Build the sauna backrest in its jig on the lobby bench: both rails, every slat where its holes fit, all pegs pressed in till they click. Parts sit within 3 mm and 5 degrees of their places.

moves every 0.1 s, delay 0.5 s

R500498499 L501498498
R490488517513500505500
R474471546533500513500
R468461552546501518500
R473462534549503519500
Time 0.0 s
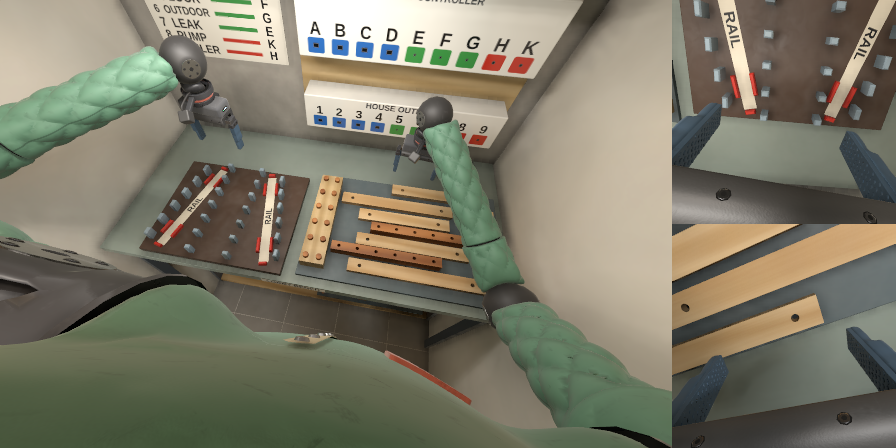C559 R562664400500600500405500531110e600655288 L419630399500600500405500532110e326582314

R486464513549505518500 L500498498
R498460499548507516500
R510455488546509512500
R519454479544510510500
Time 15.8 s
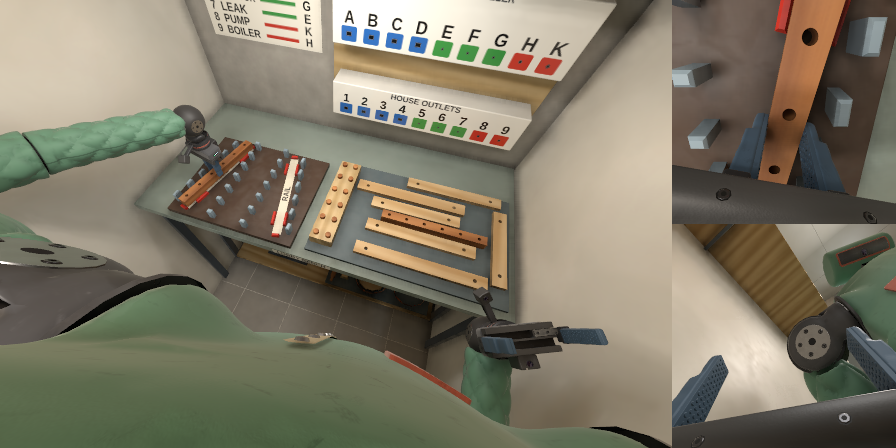C558 R575599266489402483401512492110e547666155 L391684420500600500415500553029e329583320

L501499499499500500513
hold
hold
L500498499
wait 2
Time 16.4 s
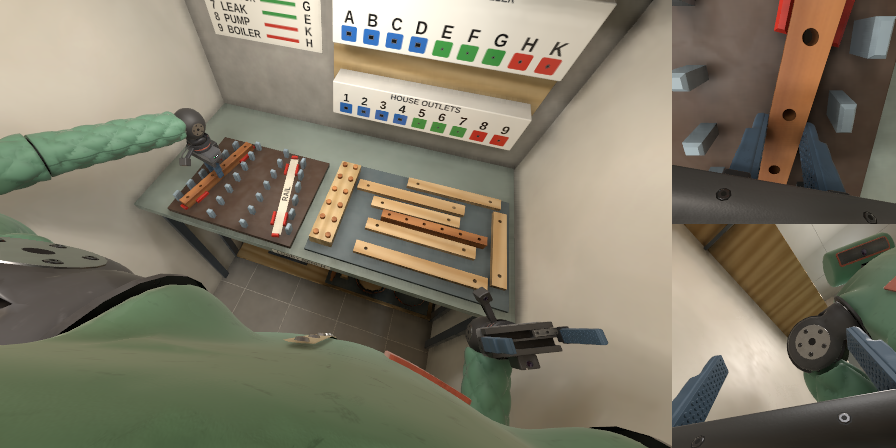C558 R575599266489402483401512492110e546666155 L391685420500600500415500553029e329583320

hold
hold
L501493499
L501485499
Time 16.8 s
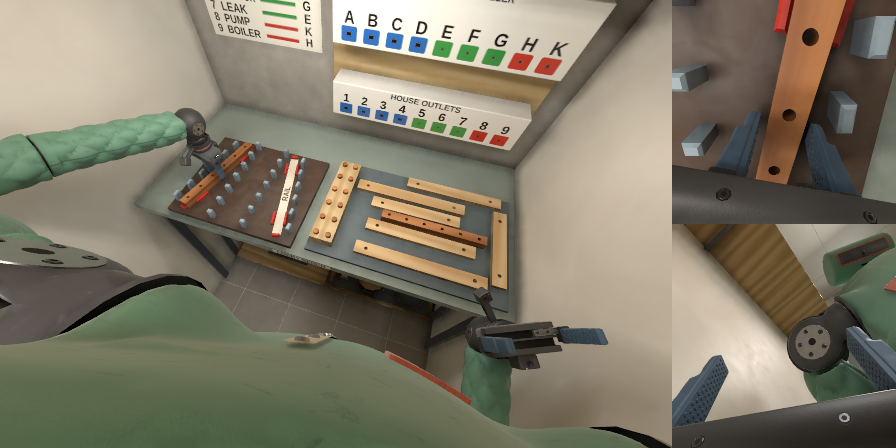C558 R575599266489402483401512492110e546666155 L391685420500600499415501553042e329584320

L507473497501501500500
L517464493501503500500
L534466488500507500500
L551479483499511500500
L564492480500514500500
L568498479500514500500
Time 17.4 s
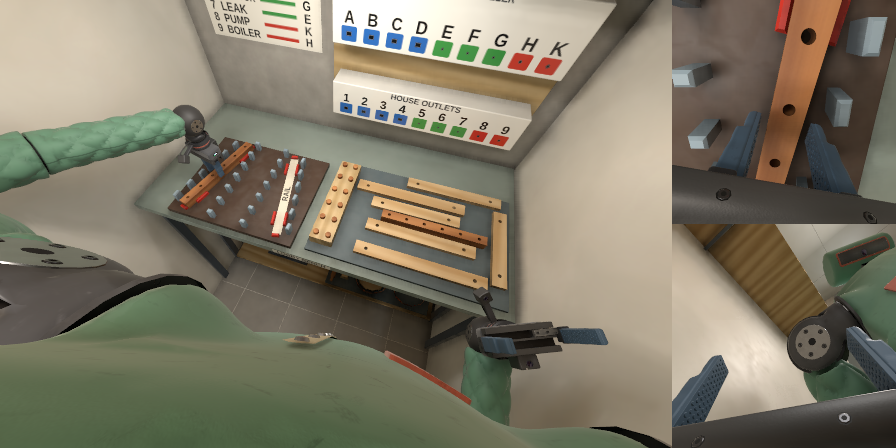C558 R575599266489402483401512492110e547666155 L392680420500600500415500553042e328581320

L568499479500514500500
L568498479500514500500
L568498478500514500500
L568498478500514500500
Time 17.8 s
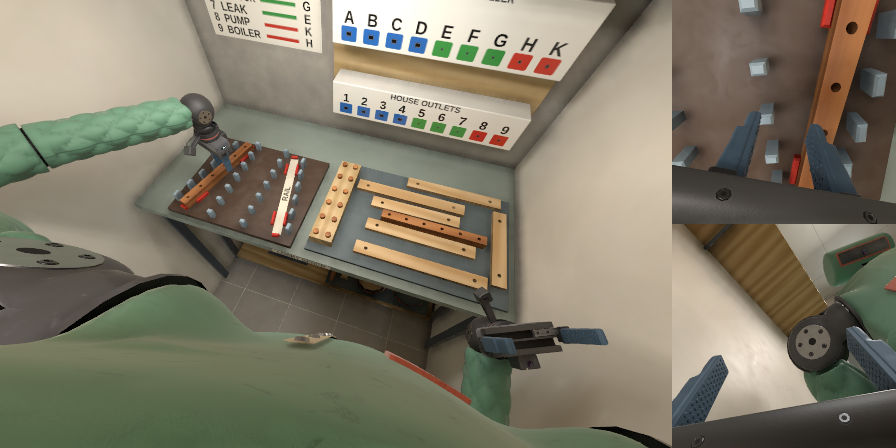C558 R575599266489402483401512492110e546666155 L411671414500600500424500565042e330583323

L568498478500514500500
L567498479500514500500
L569498478500514500500
L568498478500514500500
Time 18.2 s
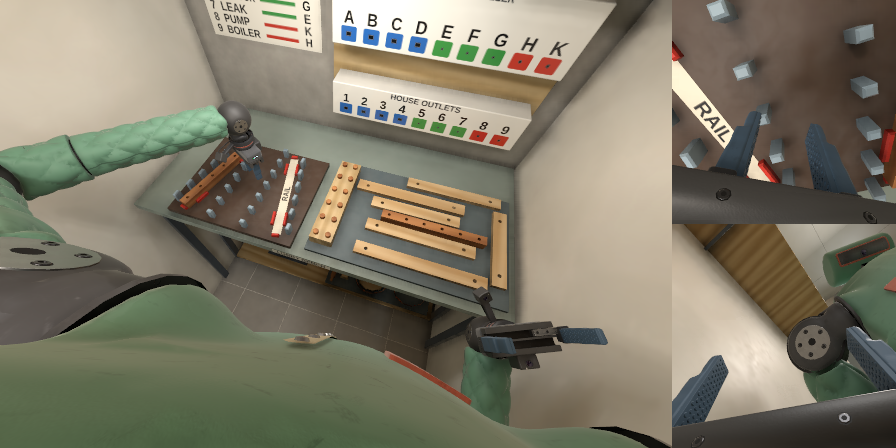C558 R574599266489402483401512492110e546666155 L438671406500600500438500578042e340596330

L566498479500514500500
L567498478500514500500
L567498478500514500500
L567498478500514500500
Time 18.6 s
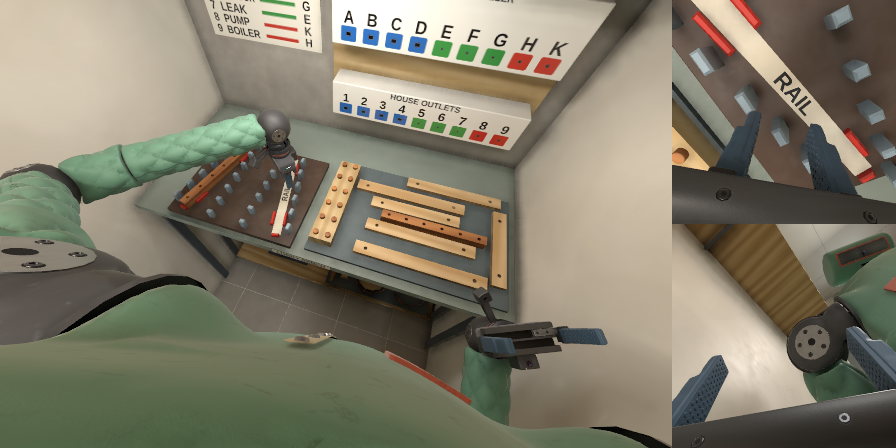C558 R574599266489402483401512492110e546666155 L466671397500600500455500589042e355610339

L568498479500514500500e556518523
L568498479500514500500
L566498479500514500500
L566498478500514499500
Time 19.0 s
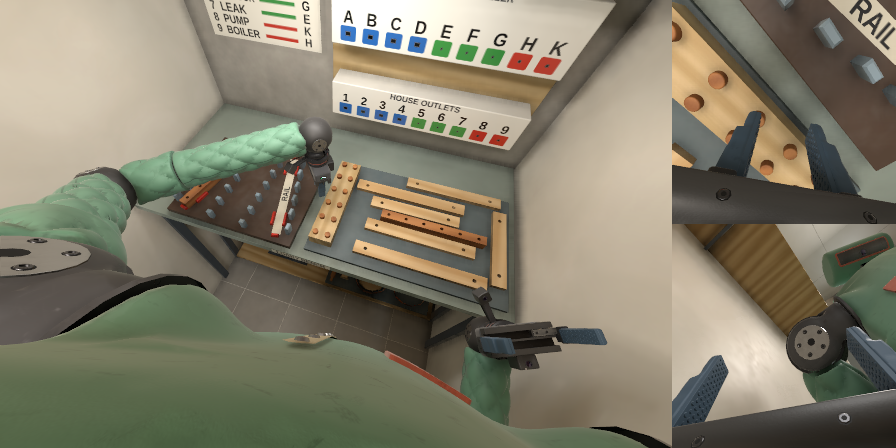C558 R574599266489402483401512492110e545666155 L493671389500600500474500596042e374621348

L566498479500514499500
L568498478500514499500
L567498479500513500500
L567498478500514500500
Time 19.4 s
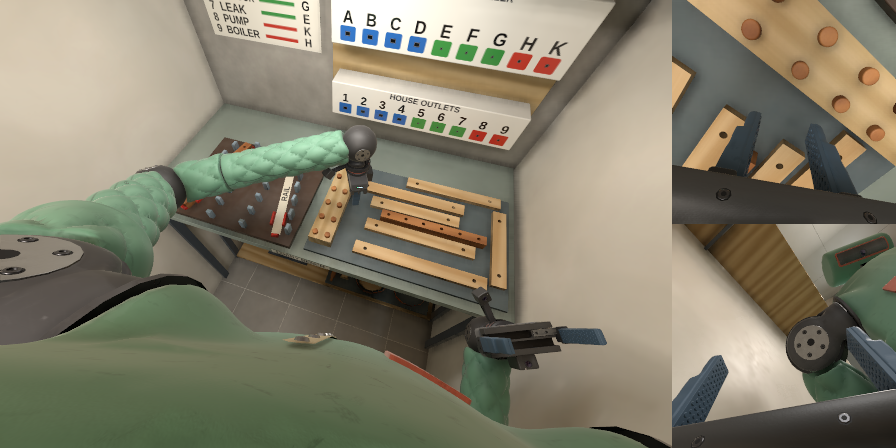C558 R574599266489402483401512492110e545666155 L520670380499600500494500600042e398628357

L564500479500513500500
L559504481501512499500
L545509485501510499500
L524514492
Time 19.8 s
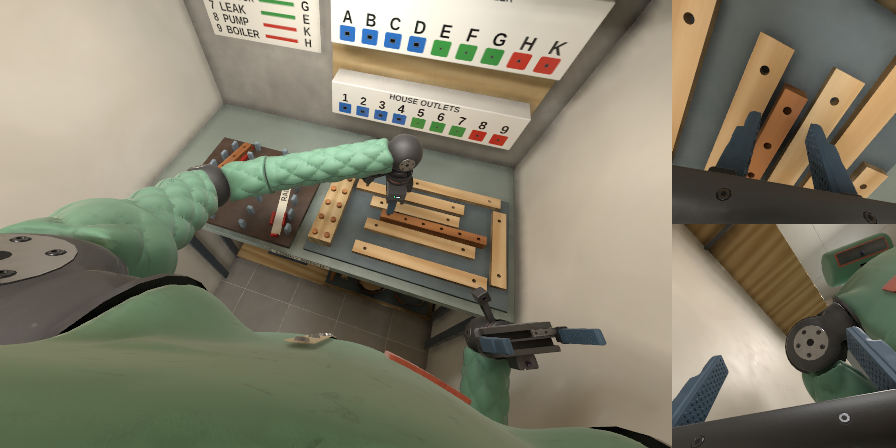C558 R573599266489402483401512492110e545666155 L547670372500600500514500599042e423632362

L507513497500502500500
L499507499
L499500499500500499500
R499499499
